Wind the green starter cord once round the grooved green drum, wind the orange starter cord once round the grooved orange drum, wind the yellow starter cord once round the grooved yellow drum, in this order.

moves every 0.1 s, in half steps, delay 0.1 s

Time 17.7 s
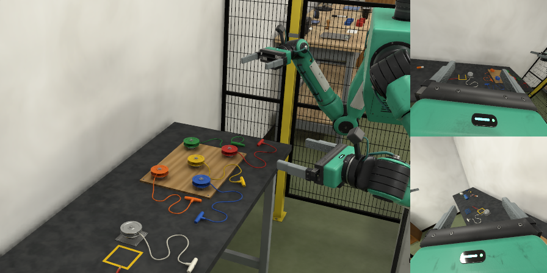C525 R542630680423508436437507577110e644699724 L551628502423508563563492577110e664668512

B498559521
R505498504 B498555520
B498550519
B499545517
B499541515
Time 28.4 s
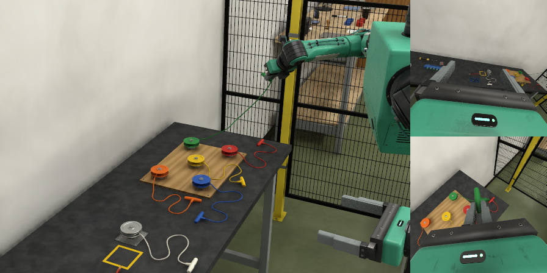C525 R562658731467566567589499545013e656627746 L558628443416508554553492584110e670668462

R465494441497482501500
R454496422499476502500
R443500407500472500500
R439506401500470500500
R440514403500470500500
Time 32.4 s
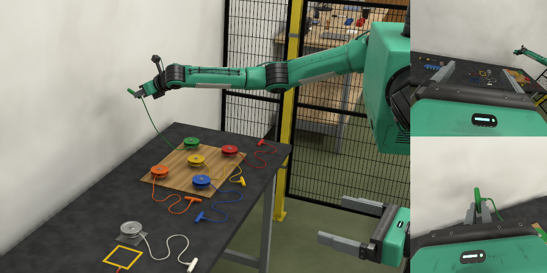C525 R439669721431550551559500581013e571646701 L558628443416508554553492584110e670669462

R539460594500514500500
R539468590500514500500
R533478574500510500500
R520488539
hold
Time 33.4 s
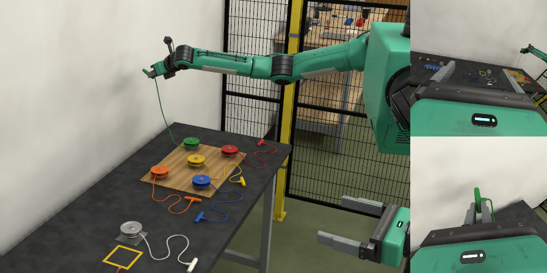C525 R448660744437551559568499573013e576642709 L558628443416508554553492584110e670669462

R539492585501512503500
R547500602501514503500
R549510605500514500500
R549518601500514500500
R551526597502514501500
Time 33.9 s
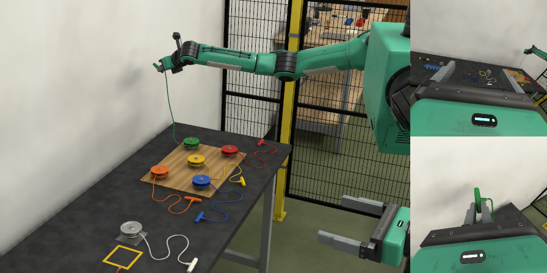C525 R457661765443550565575500566013e581641716 L558628443416508554553492584110e670669462

R554532594502514501500
R557536593502514501500
R559540588501514503500
R563546585501514503500
R565550580502514501500
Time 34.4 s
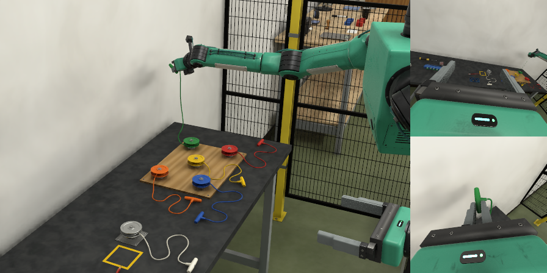C525 R473672793452549573584500555013e588642721 L558628443416508554553492584110e670669462

R567550576500514500500
R571552571500512500500
R575550568500512500500
R579546568500514500500
R583546565500514500500
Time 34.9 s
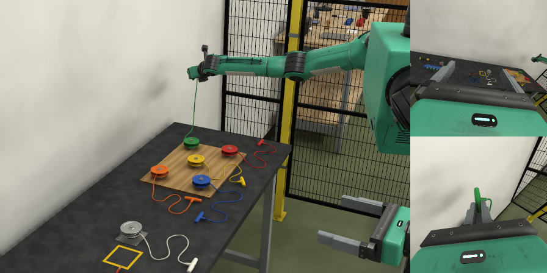C525 R490685812461549578589500545013e592644724 L558628443416508554553492584110e670669462

R584550557500514500500
R588554544498512499500
R588560528496512498500
R593558507495512498500
R598544478493510497500
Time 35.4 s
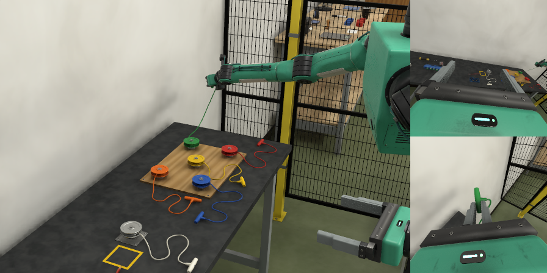C525 R515702826472551582595500533013e606650729 L558628443416508554553492584110e670669462

R598526452491506496500
R592512432488504497500
R584504419488504497500
R574502413487504494500
R566502407487502494500
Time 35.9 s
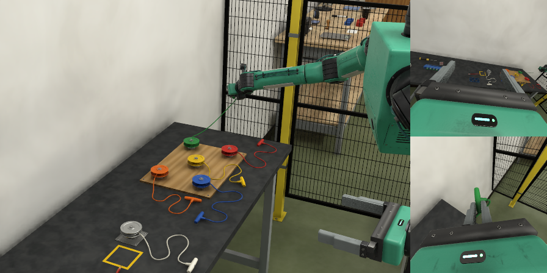C525 R539707810478558578596500528013e638648739 L558628443416508554553492584110e670669462

R559502402488500497500
R555502397490500498500
R547502394493498497500
R537502392496496498500
R527502391496494498500
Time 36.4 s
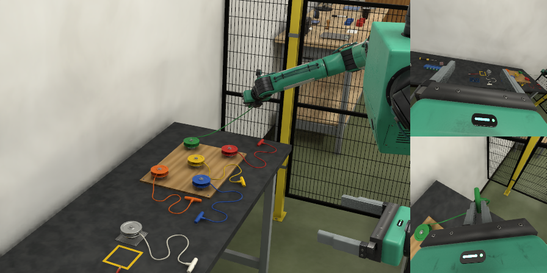C525 R553708783478565573596500529013e652638743 L558628443416508554553492584110e670669462

R518502390498490499500
R509502386498488499500
R501500384498486499500e503528488
R491498387498484499500
R480496388498480499500
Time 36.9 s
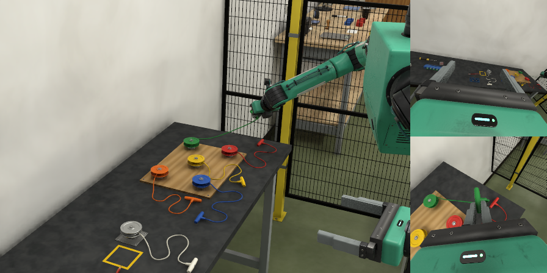C525 R556709752471566569592500539013e654642742 L558628443416508554553492584110e670668462

R470494390498478499500
R460494393498474499500
R453496394498470499500
R446502399498468499500
R440516410498468499500
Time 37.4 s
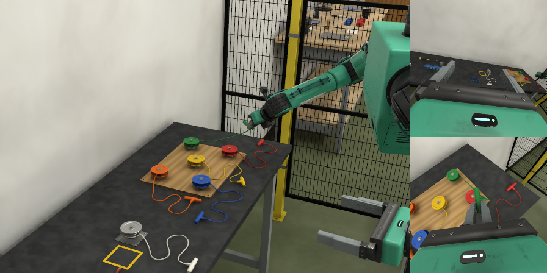C525 R545708723457567560580499559013e647655736 L558628443416508554553492584110e670668462

R443540431496472498500
R460570467496480498500
R491584496496488498500
R531578514496492498500
R555564524
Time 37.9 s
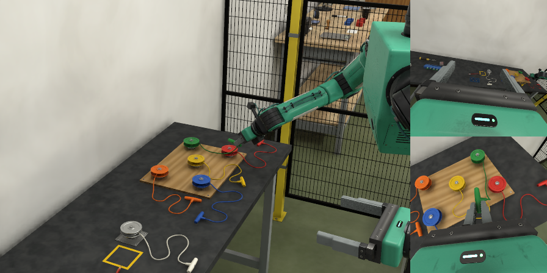C525 R536724711448570549568499574013e644663730 L558628443416508554553492584110e670668462

R559552535498496499500
R551546534498496499500
R540546524
R532544512
R524538504500498500500
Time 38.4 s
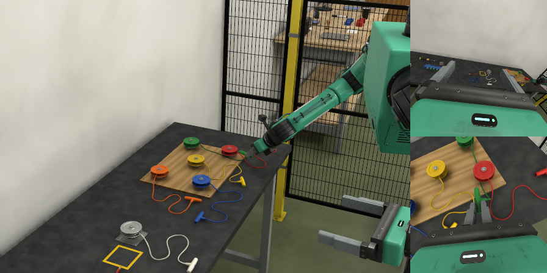C525 R548737718447571546565500576013e651659733 L558628443416508554553492584110e670668462

R520536500
R514530498500500500500
R512526499
R509524500
R506518501
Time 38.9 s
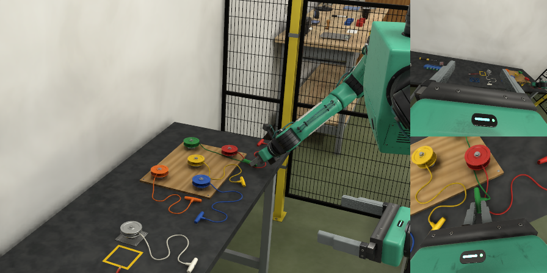C525 R552746718446571546565499576013e653662730 L558628443416508554553492584110e670668462

R503508499
hold
hold
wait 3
R501498503
hold
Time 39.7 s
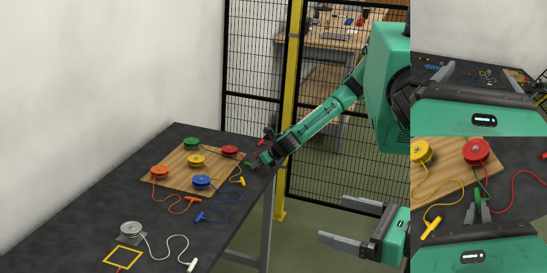C525 R553749718446571546565499576013e654663730 L558628443416508554553492584110e670668462

hold
hold
R502498501500500500521
hold
hold
hold
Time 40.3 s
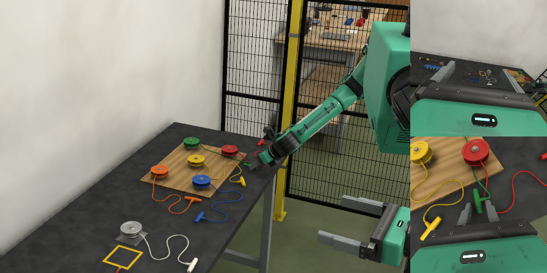C525 R553749719447571546565499576034e654663730 L558628443416508554553492584110e670668462

R502488496
R501460492
R496434480
R484420462
R469420442500496500500
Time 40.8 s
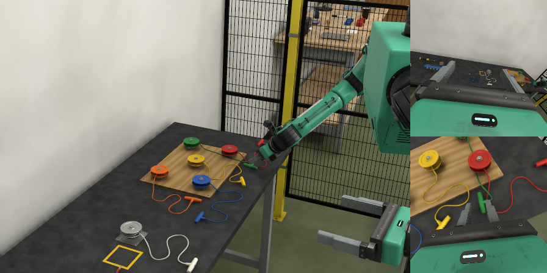C525 R551737714446571546565500576034e653659732 L558628443416508554553492584110e670668462

R455430429500492500500
R443446422500490500503
R436460417500488500500
R434472413500486500500
R433480411499484502500
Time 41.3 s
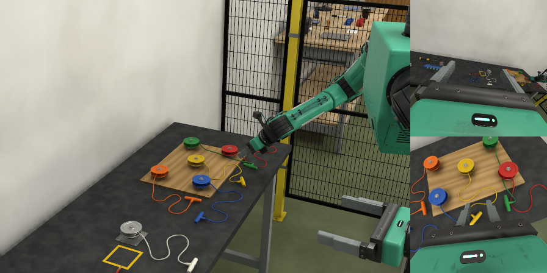C525 R535723693442571541557499582037e640668726 L558628443416508554553492584110e670668462

R430488412499482502500e440546449
R430496412500482500500
R429500414500482500503
R429506414499484502500
R431514414499486502500
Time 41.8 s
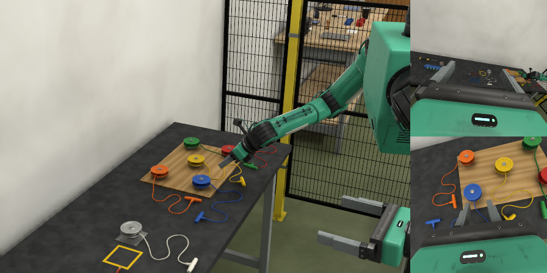C525 R515723668437571531543499590040e621679711 L558628443416508554553492584110e670668462

R434522418499488502500
R441530430500490500500
R457540448
R476534470497498501500
R494518489
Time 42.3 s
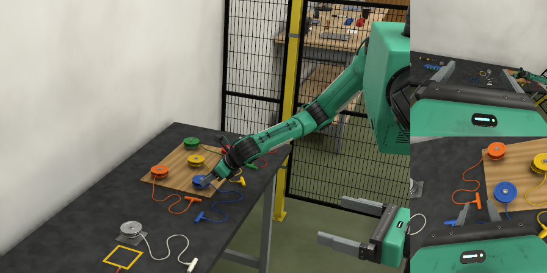C525 R501731651435571527537499593040e608684696 L558628442416508554553492584110e670668462

hold
hold
R501498503
R494508504500498500500
R483526510
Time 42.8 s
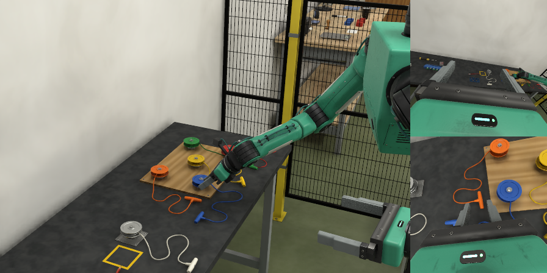C525 R500733651434571526536500593040e608684696 L558628443416508554553492584110e670668462

R478542514500496500500
R479550513500494500500
R485550509500494500500
R494540504
R498530504
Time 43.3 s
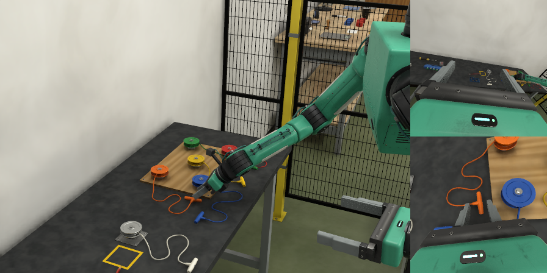C525 R495745654434571524533499595040e606685693 L558628443416508554553492584110e670668462

R501522503
R502518501
R502516501
R502512501
hold
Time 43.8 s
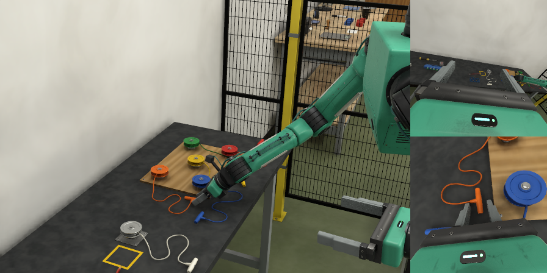C525 R495751654433571523533499595039e606686691 L558628443416508554553492584110e670668462

hold
hold
R504502502500500500461
hold
hold
hold
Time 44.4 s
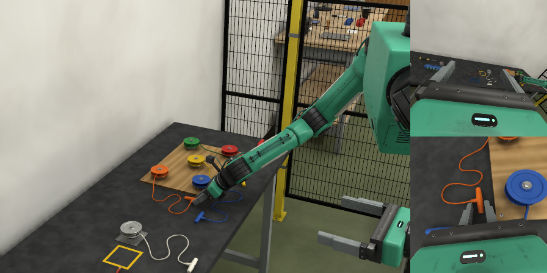C525 R495751653433571523532500595014e606686690 L558628442416508554553492584110e670668462

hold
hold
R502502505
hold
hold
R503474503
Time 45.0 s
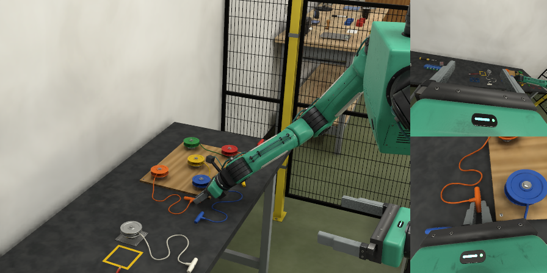C525 R495751653433571523532500595013e606686691 L558628443416508554553492584110e670668462

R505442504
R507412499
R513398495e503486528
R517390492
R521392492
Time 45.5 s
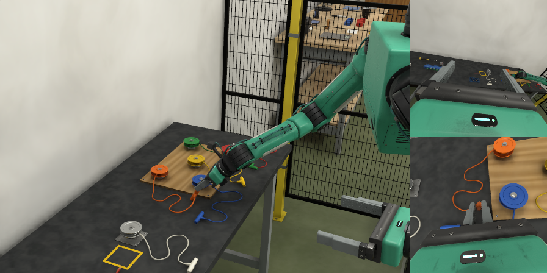C525 R497731653433571523533500595009e607682698 L558628443416508554553492584110e670668462

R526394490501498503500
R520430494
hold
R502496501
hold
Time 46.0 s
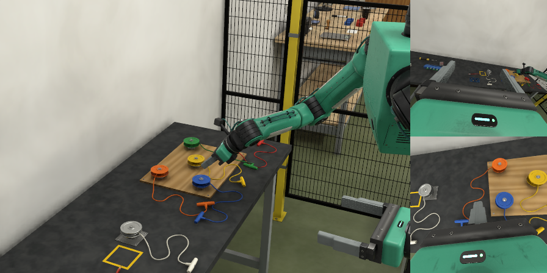C525 R501713651432570523532499595000e606679702 L558628443416508554553492584110e670668462

R502498501500500500540
R507506499500494500500
R511518494500486500500
R514528493500482500500
R511530494498480499500
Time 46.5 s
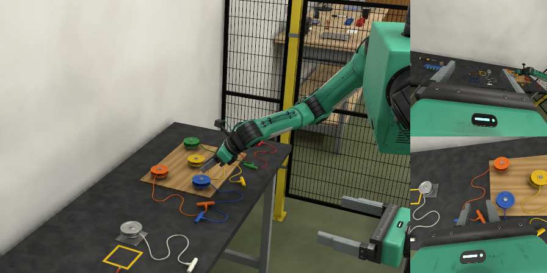C525 R502716650431570519525499597040e608679704 L558628443416508554553492584110e670668462

R509530495498478499500
R507532494498478499500
R505534494500478500500
R504532495500478500500
R506532496498478499500
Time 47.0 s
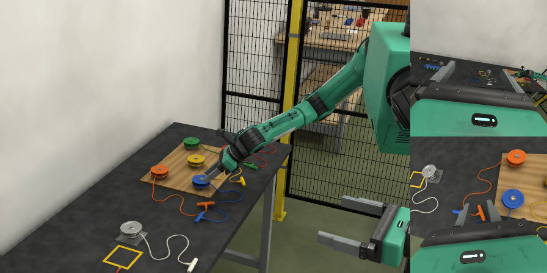C525 R503724648429571506507499600040e610677707 L558628443416508554553492584110e670668462

R503528497497480501500
R504520500500486500500
R504508502500494500500
hold
R502498501
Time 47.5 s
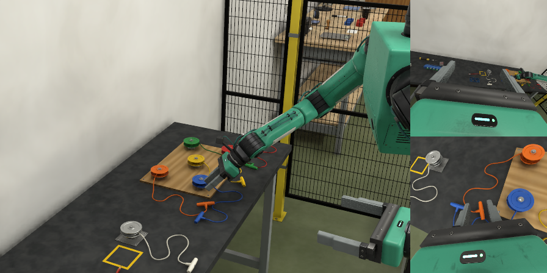C525 R504731647430571495493500600040e611676710 L558628443416508554553492584110e670668462

hold
R492510499
R479530497500496500500
R475546498500494500500
R477554498500494500500
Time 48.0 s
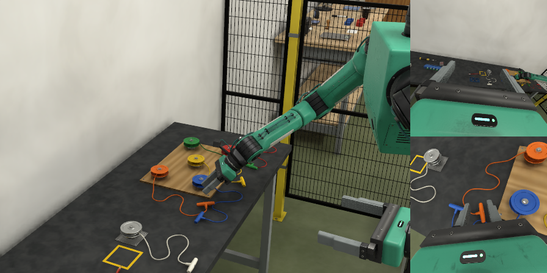C525 R500737647430571494491500600040e609677707 L558628443416508554553492584110e670668462

R485550500
R493540501499498502500
R500530500
R502522501
R502518501
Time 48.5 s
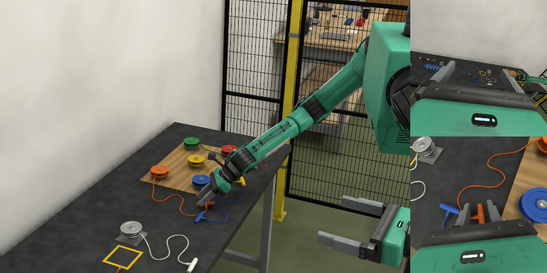C525 R497748646430570492488500599040e607679703 L558628443416508554553492584110e670668462

R502516501
R502510501
hold
R503500503
R503498503500500500460
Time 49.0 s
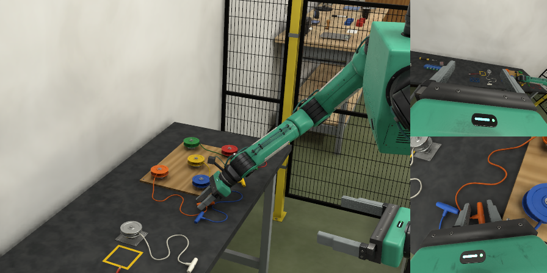C525 R497750646430570492488500599040e607680701 L558628443416508554553492584110e670668462

hold
hold
hold
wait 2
R502470501
R502438501e501484522
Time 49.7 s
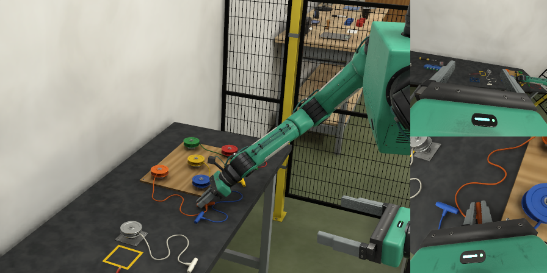C525 R497750646430571492488500599013e607680702 L558628443416508554553492584110e670668462

R504412500e500478530
R509398500500502500500
R511390500500506500500
R511388500500510500500
R513388499499512502500
